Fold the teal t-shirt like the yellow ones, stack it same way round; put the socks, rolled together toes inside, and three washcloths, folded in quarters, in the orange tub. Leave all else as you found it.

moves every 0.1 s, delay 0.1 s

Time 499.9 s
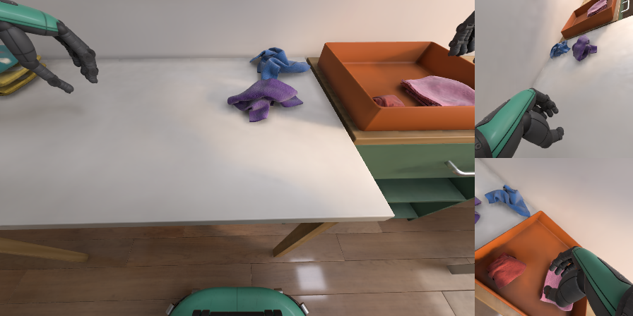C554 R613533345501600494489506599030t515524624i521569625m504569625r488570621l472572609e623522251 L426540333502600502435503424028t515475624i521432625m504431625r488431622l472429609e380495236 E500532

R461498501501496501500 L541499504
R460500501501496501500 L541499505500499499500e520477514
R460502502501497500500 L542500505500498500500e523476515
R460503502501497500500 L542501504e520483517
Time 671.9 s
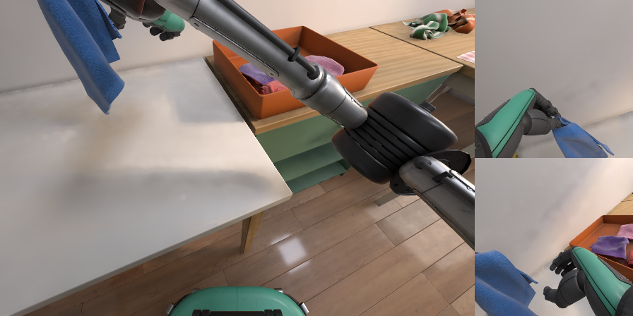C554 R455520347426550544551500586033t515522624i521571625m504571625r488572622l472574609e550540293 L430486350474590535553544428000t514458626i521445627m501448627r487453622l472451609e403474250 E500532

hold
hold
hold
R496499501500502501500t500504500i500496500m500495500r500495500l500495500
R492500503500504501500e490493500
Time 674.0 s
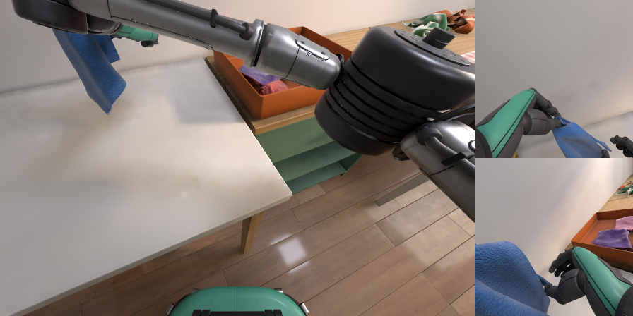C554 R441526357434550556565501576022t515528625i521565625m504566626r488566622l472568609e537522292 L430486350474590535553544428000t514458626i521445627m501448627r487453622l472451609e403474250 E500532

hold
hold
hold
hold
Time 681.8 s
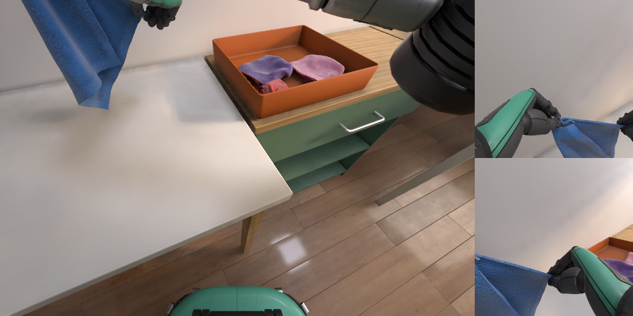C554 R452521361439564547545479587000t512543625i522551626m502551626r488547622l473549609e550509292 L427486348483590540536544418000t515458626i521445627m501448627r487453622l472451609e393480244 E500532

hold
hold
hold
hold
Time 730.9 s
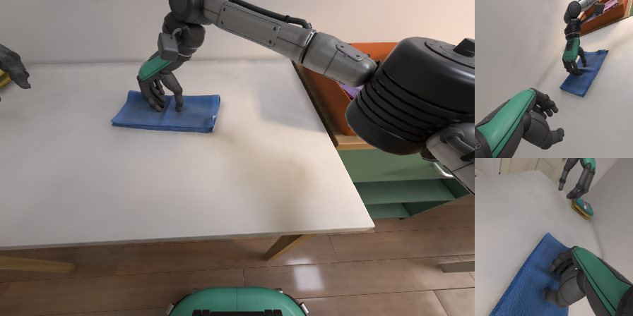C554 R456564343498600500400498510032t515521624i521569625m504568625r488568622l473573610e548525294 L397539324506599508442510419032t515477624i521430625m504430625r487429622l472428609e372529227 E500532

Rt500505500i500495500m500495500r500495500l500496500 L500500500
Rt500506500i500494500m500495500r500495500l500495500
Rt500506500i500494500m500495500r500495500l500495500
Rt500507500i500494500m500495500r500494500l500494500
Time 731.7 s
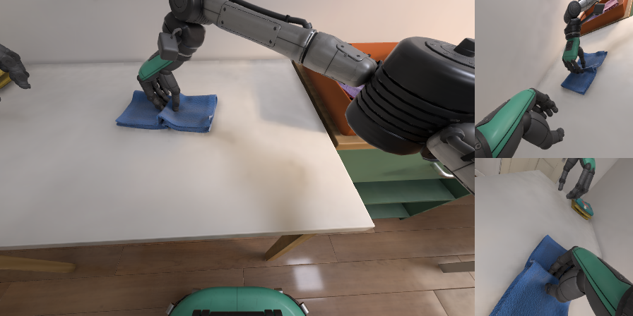C554 R456564343498600500400498510012t515530625i521557626m504557626r487556622l472560610e548525294 L397539324506599508442510419032t515477624i521430625m504430625r487429622l472428609e372529227 E500532

Rt500508499i500492499m500494500r500494500l500494500
R500503500t500503499m500494499r500494499l500494500
Ri499497499m500493499l500494499
Rm500493499l500495499
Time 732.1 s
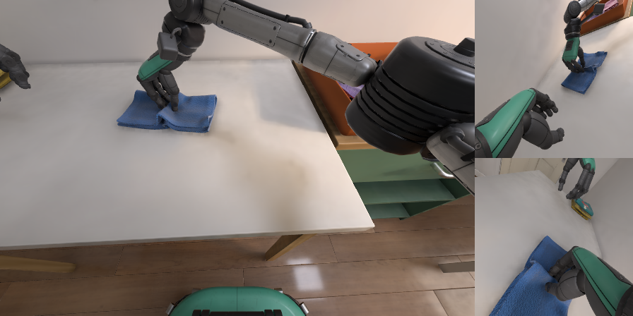C554 R456564343498600500400498510007t515531625i522552626m504553626r487549622l472553610e548525294 L397539324506599508442510419032t515477624i521430625m504430625r487429622l472428609e372529227 E500532

Rt501513497i499493497m500497498r500499500
Rt503527491i499486494m501495496
Rt505538484i498480491m501492494
Rt505539482i498479491m501490495
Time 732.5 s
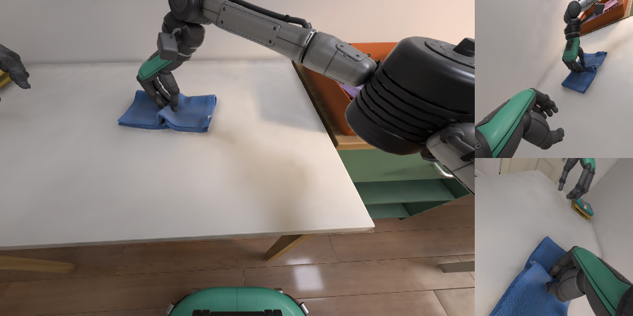C554 R456564343498600500400498509003t515533625i522551626m504552625r487547622l472549609e548525294 L397539324506599508442510419032t515477624i521430625m504430625r487429622l472428609e372529227 E500532

hold
Rt505537482i497479490
Rt505538482i498479490m502489495
hold
hold
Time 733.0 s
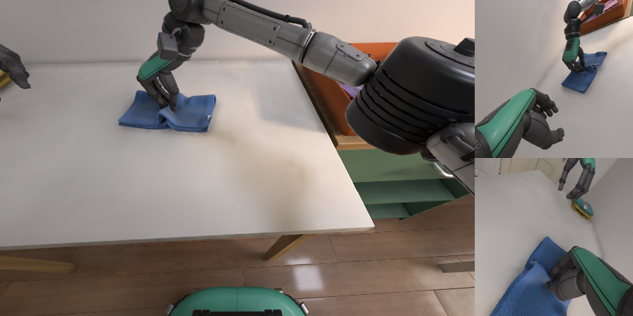C554 R456564343498600500400498510001t515534625i521550625m503551626r487547622l472549609e548525294 L397539324506599508442510419032t515477624i521430625m504430625r487429622l472428609e372529227 E500532

Rt505539481
hold
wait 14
R500496500
R500491500
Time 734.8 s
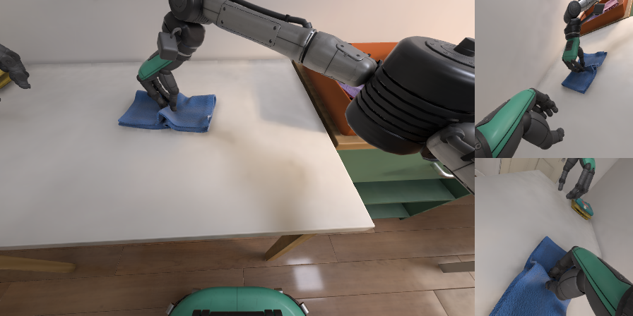C554 R456564343498600500400498510001t515534625i522550626m505551626r487547622l472549609e548525294 L397539324506599508442510419032t515477624i521430625m504430625r487429622l472428609e372529227 E500532

R500487499m500488494
R500484499500499501500
R500481499
R500480499
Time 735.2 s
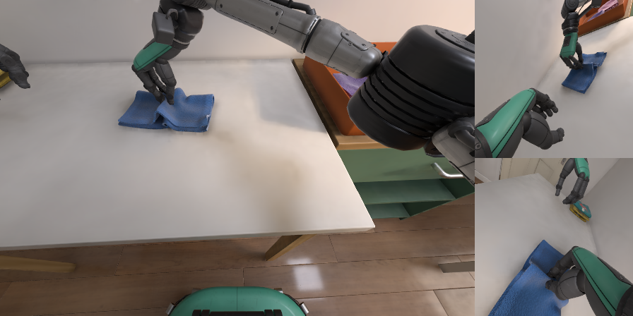C554 R456558343497600500400497509001t515535625i522550626m505551626r487547622l472549609e547523294 L397539324506599508442510419032t515477624i521430625m504430625r487429622l472428609e372529227 E500532

R501478500500501501500i497478489
R501477500500501502500
R502476499500502503500
R503475499500502504500e508489499
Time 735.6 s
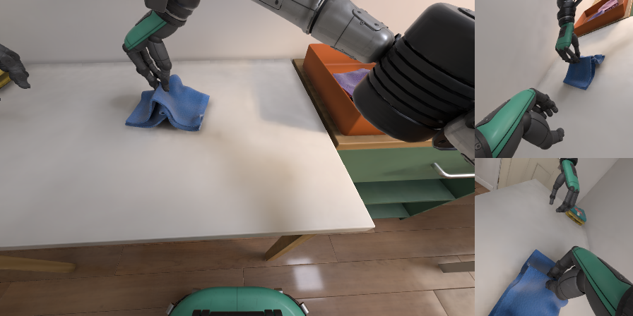C554 R456550343496600500401496509001t515535625i521550626m505551626r487547622l472549609e547519294 L397539324506599508442510419032t515477624i521430625m504430625r487429622l472428609e372529227 E500532

R504474499501503504500
R505474499501503504500
R506475499500503504500
R506477499500503504500
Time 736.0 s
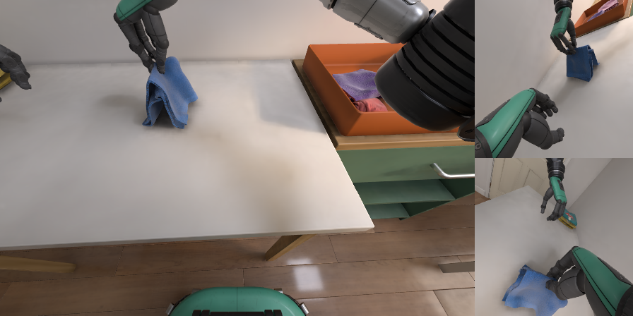C554 R458538343489599502402489514001t515535625i521550626m505551626r487547622l472549609e551515294 L397540324506599508442510419032t515477624i521430625m504430625r487429622l472428609e372529227 E500532

R508479500501505504500
R510479500501507504500
R512481500501508505500
R514483500501508505500
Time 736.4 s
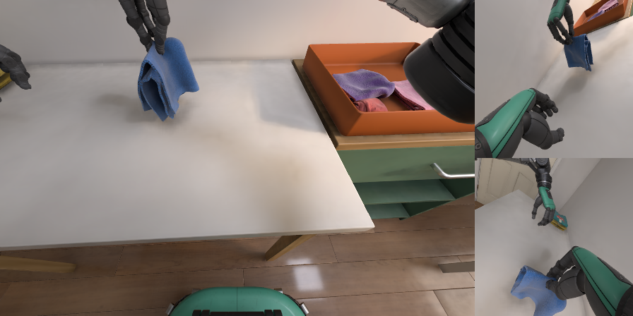C554 R461528343484599504404483522000t515535625i521550626m505551626r487547622l472549609e557513293 L397540324506599508442510419032t515477624i521430625m504430625r487429622l472428609e372529227 E500532

R516484500501508504500e524492496
R516485499501508503500
R516486499501507503500
R515488500501506503500
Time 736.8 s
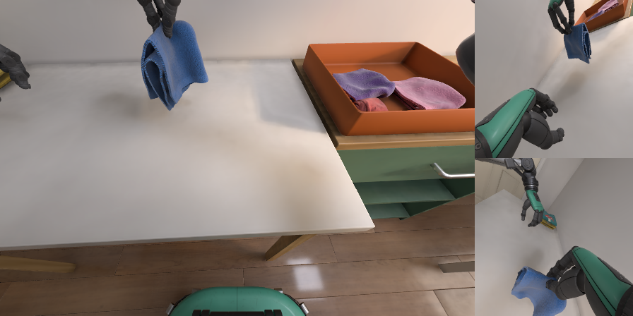C554 R468522343479597508408477533000t515536625i521550626m505551626r487547622l472549609e566510292 L397540324506599508442510419032t515477624i521430625m504430625r487429622l472428609e372529227 E500532

R514490501501505503500
R512493500501504503500
R508496500
R503498500500501500500
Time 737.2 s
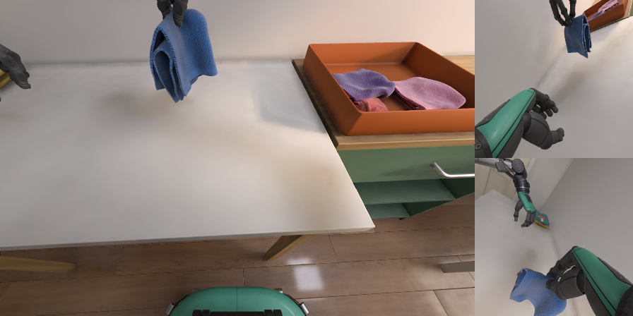C554 R473518343475596511412473538000t515536625i521550626m505551626r487547622l472549609e573509290 L397540324506599508442510419032t515477624i521430625m504430625r487429622l472428609e372529227 E500532

hold
hold
hold
hold
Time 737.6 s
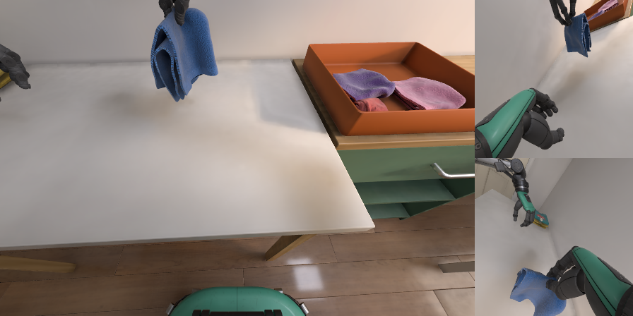C554 R474518343475596511412473539000t515536625i521550626m505551626r487547622l472549609e574509290 L397540324506599508442510419032t515477624i521430625m504430625r487429622l472428609e372529227 E500532

hold
hold
hold
hold
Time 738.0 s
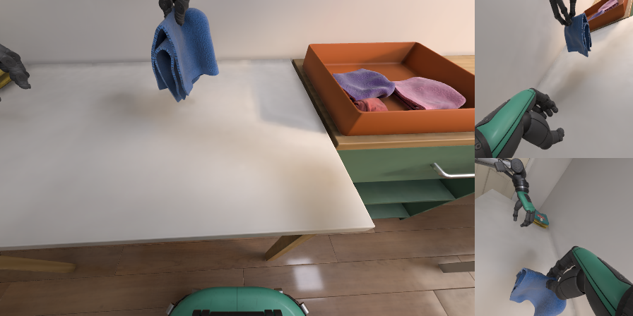C554 R474518343475596511412473539000t515536625i521550626m505551626r487547622l472549609e574509290 L397540324506599508442510419032t515477624i521430625m504430625r487429622l472428609e372529227 E500532

hold
hold
hold
hold
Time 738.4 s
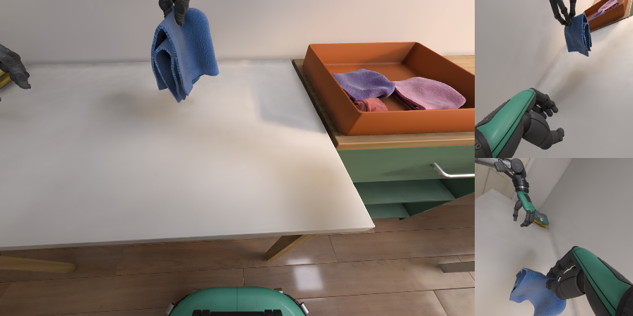C554 R474518343475596511412473539000t515536625i521550626m505551626r487547622l472549609e574509290 L397540324506599508442510419032t515477624i521430625m504430625r487429622l472428609e372529227 E500532

hold
hold
hold
hold
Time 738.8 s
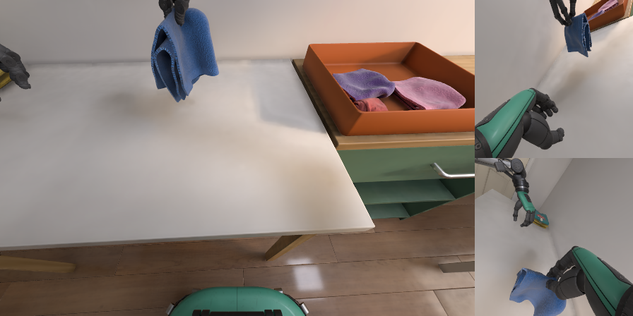C554 R474518343475596511412473539000t515536625i521550626m505551626r487547622l472549609e574509290 L397540324506599508442510419032t515477624i521430625m504430625r487429622l472428609e372529227 E500532

hold
hold
hold
Li500494500
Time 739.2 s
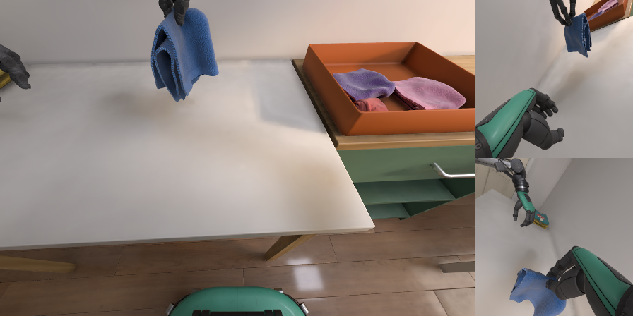C554 R474518343475596511412473539000t515536625i521550626m505551626r487547622l472549609e574509290 L397540324506599508442510419032t515477624i521430625m504430625r487429622l472428609e372529227 E500532

Li500485501
Li500485501
Li501485500
Li502485498
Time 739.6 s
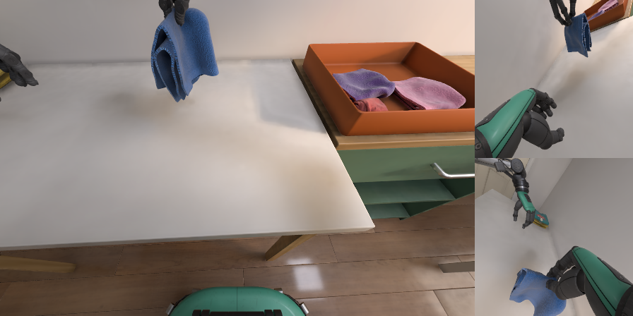C554 R474518343475596511412473539000t515536625i521550626m505551626r487547622l472549609e574509290 L397540324506599508442510419039t515477624i521415626m504430625r487429622l472428609e372529227 E500532

Li502485498
Li502485497
Li501486496
Li501486495
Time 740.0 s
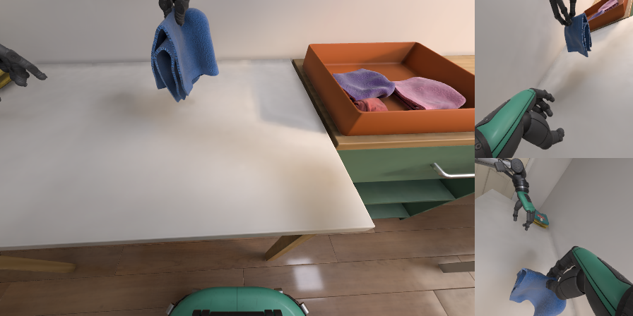C554 R474518343475596511412473539000t515536625i521550626m505551626r487547622l472549609e574509290 L397540324506599508442510419049t515477624i523397624m504430625r487429622l472428609e372529227 E500532

Li501486494
Li501486493
Li501488493
Li501489493
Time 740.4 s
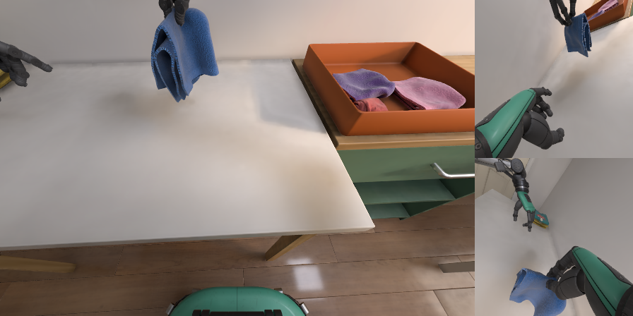C554 R474518343475596511412473539000t515536625i521550626m505551626r487547622l472549609e574509290 L397540324506599508442510419058t515477624i524379616m504430625r487429622l472428609e372529227 E500532

R500500501500502500500 L503500500500501500500i501490492
R501500503500504500500 L507501500i501491492
R502500505500505499500 L511502500501501499500i501491492
R502500507499506499500 L513502500i501490490
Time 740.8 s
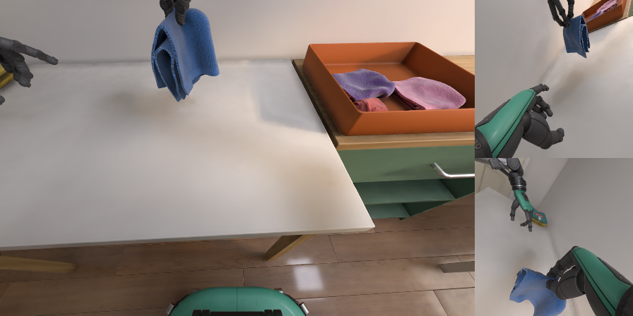C554 R474518344476596512413473542000t515536625i521550626m505551626r487547622l472549609e574509290 L399540324507599508441511420064t515477624i526367607m504430625r487429622l472428609e372529227 E500532

R501501508499507499500 L515503500501501499500i501491491
R501501508500508499500 L517504501502502499500
R502502509500510499500 L518504501502502499500
R502502509499510499500 L519504501502502498500
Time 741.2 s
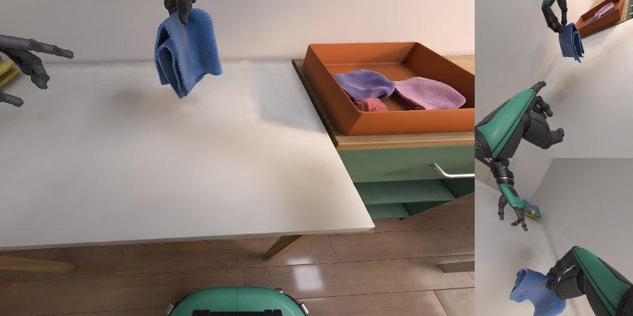C554 R475519348479597513418475552000t515536625i521550626m505551626r487547622l472549609e573507290 L405542325508599510439513422069t515477624i527356597m504430625r487429622l472428609e372530227 E500532

R502502510499510499500 L521504501502502498500
R502502511499511498500 L522505502502502498500
R502503511499511498500e494490498 L523504502502502499500
R502504511499511499500 L523505502502502498500
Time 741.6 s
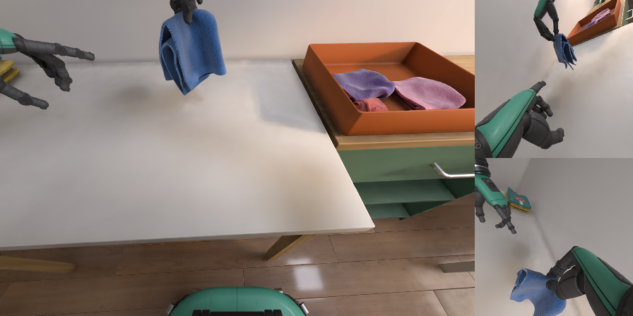C554 R475520353483598514427478564000t514536625i521550626m505552626r487547622l472549609e571505290 L414544326511599513438517424069t515477624i527356597m504430625r487429622l472428609e372530227 E500532

R503503511499511499500 L523505503502502498500
R503504511499510498500 L523504503502502498500
R502504510499510499500 L522504503
R501504510499510499500 L522504503502501498500
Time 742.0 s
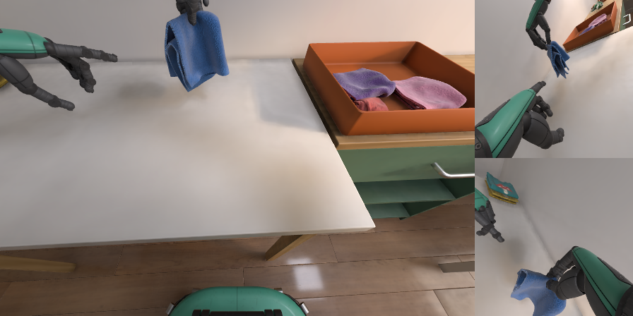C554 R477522358487598514437481575000t514536625i521550626m505552626r487547622l472549609e568502289 L425546327513598515436520426069t515477624i527356597m504430625r487429622l472428609e372527228 E500532

R502504510499509499500 L521504504502502498500
R501504509499508499500 L520504504
R502504508499508499500 L518503504501501499500
R502504507499508499500 L517503504502501498500
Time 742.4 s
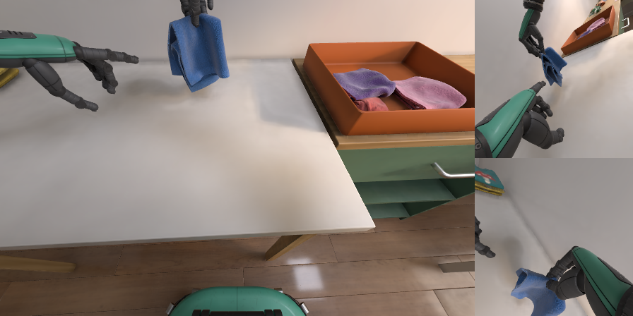C554 R477524362490599514447483583000t514536625i521550626m505552626r487547622l472549609e564501289 L434548329515597516435522428069t515477624i527356597m504430625r487429622l472428609e373520230 E500532

R501504507499507499500 L515502503
R501503506500506499500 L513502503501501499500
R501503504500504499500 L511502503501501499500
R501502503500503499500 L508501502
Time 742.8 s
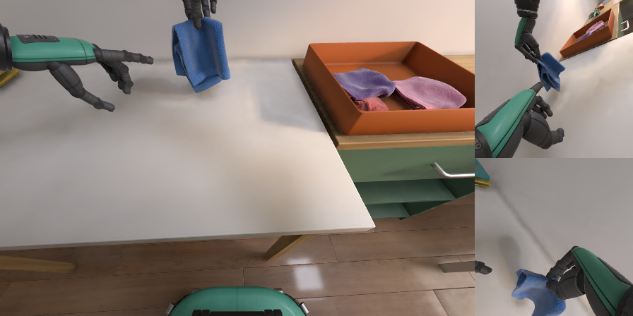C554 R478526365493599513455485588000t514536625i521550626m505552626r487547622l472549609e561500290 L440549331517597518434525429069t515477624i527356597m504430625r487429622l472428609e374515233 E500532

R500501502500502500500
R500499500 L501499500
hold
hold
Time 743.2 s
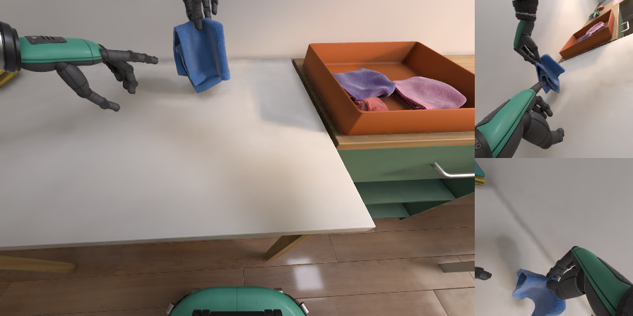C554 R478527365494599513457485589000t514536625i521550626m505552626r487547622l472549609e560500290 L441549331518597518434525429069t515477624i527356597m504430625r487429622l472428609e374513234 E500532

hold
hold
hold
hold
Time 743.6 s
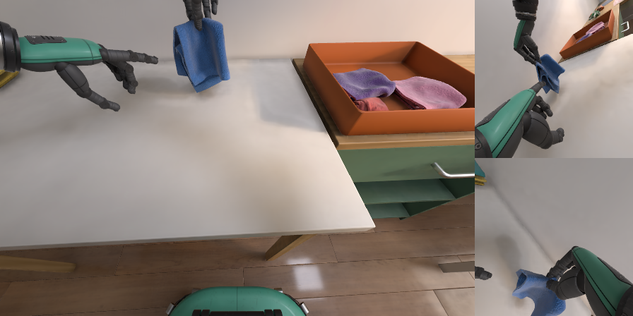C554 R478527365494599513457485589000t514536625i521550626m505552626r487547622l472549609e560500290 L441549331518597518434525429069t515477624i527356597m504430625r487429622l472428609e374513234 E500532

hold
hold
hold
hold
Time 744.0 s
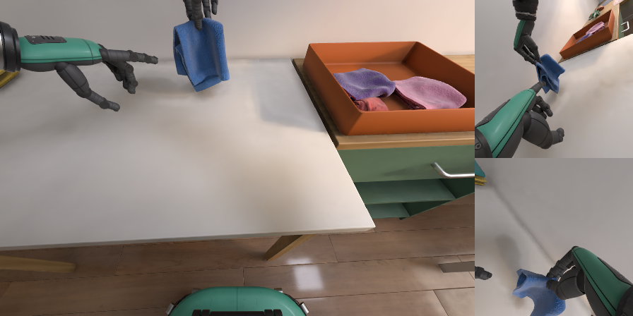C554 R478527365494599513457485589000t514536625i521550626m505552626r487547622l472549609e560500290 L441549331518597518434525429069t515477624i527356597m504430625r487429622l472428609e374513234 E500532

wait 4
L503501501501500500500
L505503502501500499500
L507504503501499499500
L507504504502499498500
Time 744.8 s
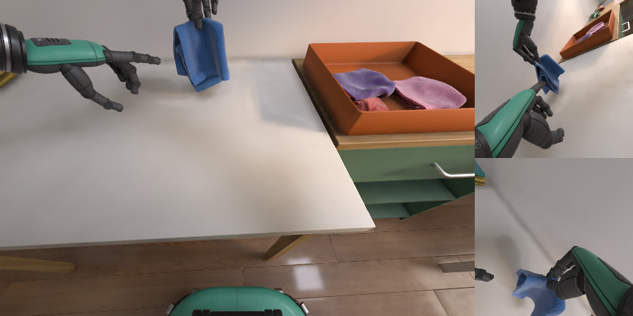C554 R478527365494599513457485589000t514536625i521550626m505552626r487547622l472549609e560500290 L443550332518596519434526430069t515477624i527356597m504430625r487429622l472428609e374513234 E500532

L509504505503499498500
L509504506502498498500
L510504507502498498500
L510504507503498498500
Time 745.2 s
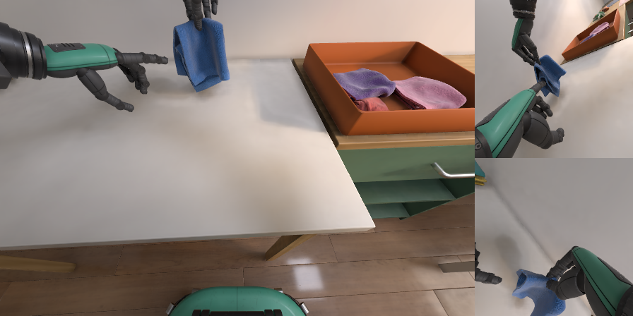C554 R478527365494599513457485589000t514536625i521550626m505552626r487547622l472549609e560500290 L446551334520595522436530429069t515477624i527356597m504430625r487429622l472428609e375510236 E500532

L510503508
L509501509502499499500
R500499500499500500500 L509500510
L509500510
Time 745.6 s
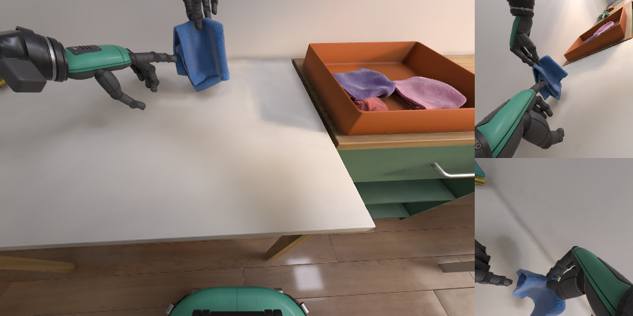C554 R478527365494599513457486589000t514536625i521550626m505552626r487547622l472549609e560500290 L451553339522594526439534429069t515477624i527356597m504430625r487429622l472428609e377506240 E500532

L508500510
L508500510
L507500509
L506500508
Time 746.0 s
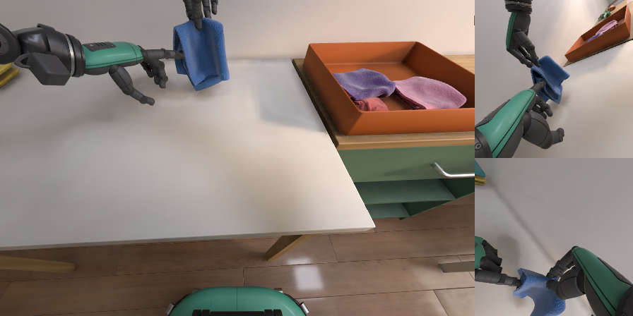C554 R478527365494599512457486589000t514536625i521550626m505552626r487547622l472549609e560500290 L454553342522594526439534429069t515477624i527356597m504430625r487429622l472428609e381501246 E500532

L505500506
L505499505
hold
hold
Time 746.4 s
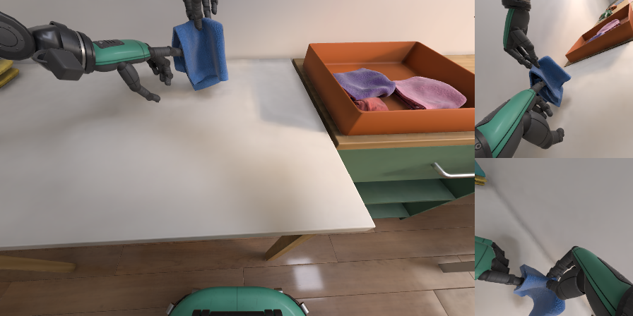C554 R478527365494599512457486589000t514536625i521550626m505552626r487547622l472549609e560500290 L457553346522594526439534429069t515477624i527356597m504430625r487429622l472428609e383499249 E500532

hold
hold
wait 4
L498499495
L495499490500499499500
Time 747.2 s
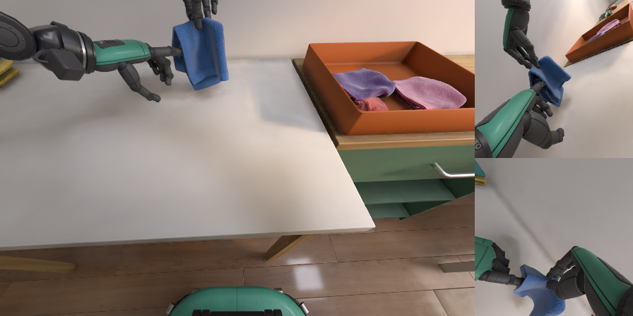C554 R478527365494599512457486589000t514536625i521550626m505552626r487547622l472549609e560500290 L457553346522594526439534429069t515477624i527356597m504430625r487429622l472428609e383499249 E500532

L493499487
L491499487
L489499490
L489500493
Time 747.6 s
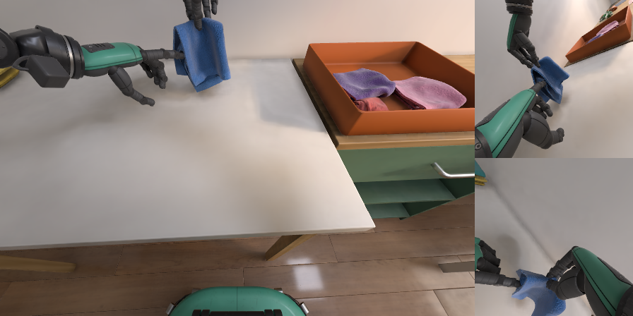C554 R478527365494599512457486589000t514536625i521550626m505552626r487547622l472549609e560500290 L454553341522594527440535428069t515477624i527356597m504430625r487429622l472428609e380502244 E500532

L489503495
L491504497
L495503499
hold
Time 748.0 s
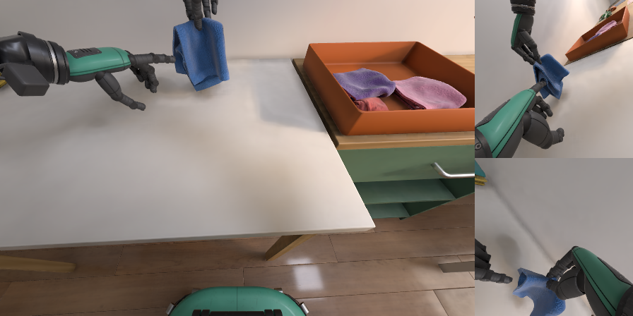C554 R478527365494599512457486589000t514536625i521550626m505552626r487547622l472549609e560501290 L449554339523594526440535428069t515477624i527356597m504430625r487429622l472428609e377507240 E500532

hold
L500499499
hold
hold
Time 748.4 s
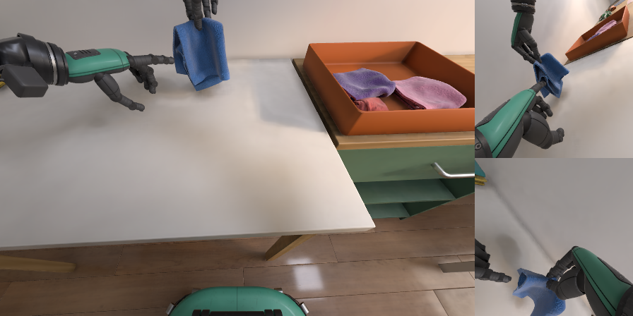C554 R478527365494599512457486589000t514536625i521550626m505552626r487547622l472549609e560500290 L449554339522594526440535428069t515477624i527356597m504430625r487429622l472428609e377507240 E500532

hold
hold
hold
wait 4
L502499502
